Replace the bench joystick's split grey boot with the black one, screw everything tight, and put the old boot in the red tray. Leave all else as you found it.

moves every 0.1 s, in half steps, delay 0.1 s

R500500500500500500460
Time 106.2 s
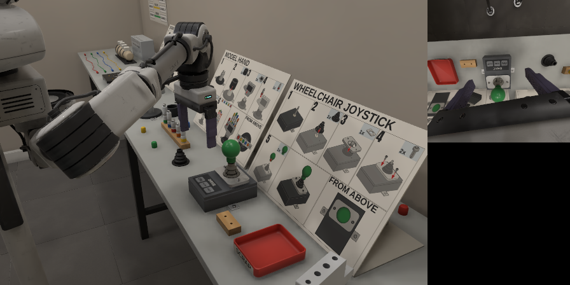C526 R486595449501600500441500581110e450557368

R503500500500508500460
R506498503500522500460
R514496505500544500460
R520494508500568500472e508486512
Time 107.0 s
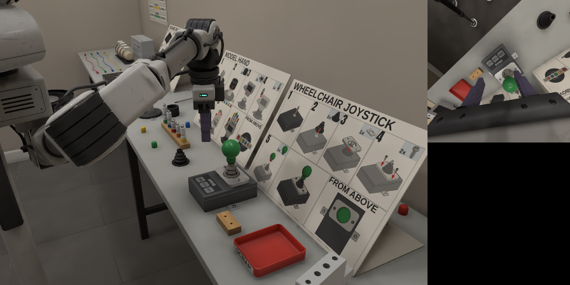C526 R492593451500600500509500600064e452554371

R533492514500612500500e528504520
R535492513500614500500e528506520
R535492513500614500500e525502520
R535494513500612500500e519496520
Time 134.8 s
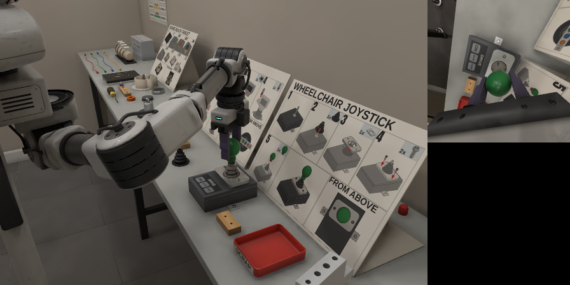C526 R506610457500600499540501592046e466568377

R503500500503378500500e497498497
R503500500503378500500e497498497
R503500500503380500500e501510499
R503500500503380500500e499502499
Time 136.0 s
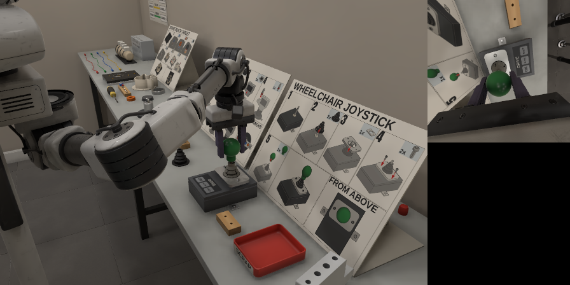C526 R506610456501600500414501450046e466568377

R501500499499380501500e504508501
R501500499499378501500e500494503
R501500499500378500500e500496503
R501500499500378500500e500496503
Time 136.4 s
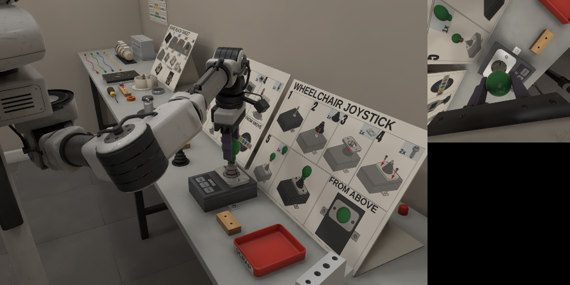C526 R506610457500600501479501402046e466569376

R501500499500380500500e500498500
R501500499500380500500e503506500
R501500499500380500500e510520504
R501500499501404499500
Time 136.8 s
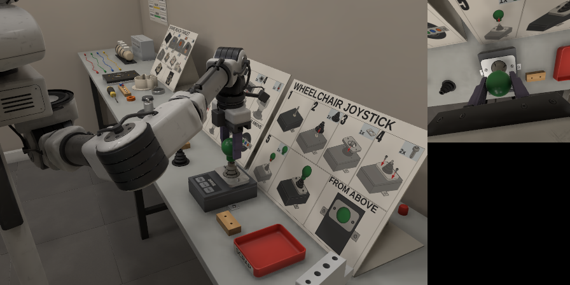C526 R506610457500600500559500419046e466568377

R501500499501448499500
hold
R501500499500498500500
hold
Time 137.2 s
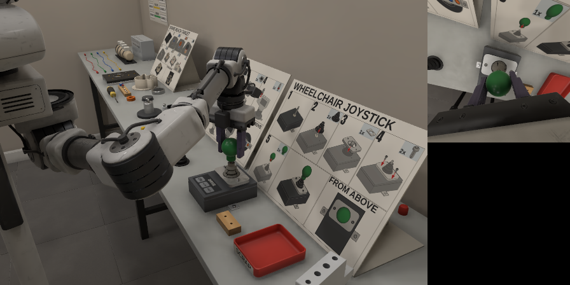C526 R506610457500600500582500443046e468572377

R501500499500500500510
R501500499500502500509
hold
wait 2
R500500500500500500500
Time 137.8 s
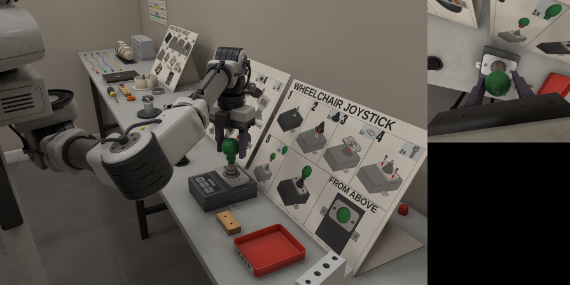C526 R506610456500600500582500442055e468572377

R500500500500508500500
R500500500500544500500e494482500
R500500500500586500500
R500500500500610500500e486464498
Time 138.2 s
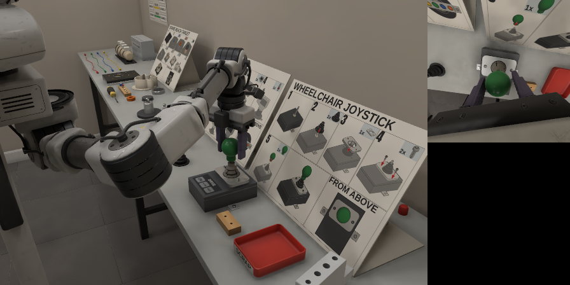C526 R506610456500600500569500428055e467571377

R500500500499616501500
R500498500499616501500e485456502
R501500501500616500500
R500500500499616499500e482454502
